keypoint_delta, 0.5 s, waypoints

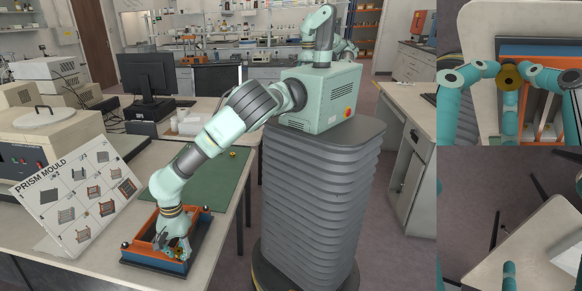R 441 319 1379, 0 100 0, -99 0 12, 142, tips 0 -82 147, 71 41 147, -71 41 147. L -150 600 535, 0 100 0, -97 0 -24, 21, tips 0 19 146, 16 -9 146, -17 -8 146. Base. Camera 692, -3 44 90, 100 6 0

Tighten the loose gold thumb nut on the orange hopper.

R501500501500501499500500499 L501499501528501533474501466t500475485i469520476m533512477 B500500500
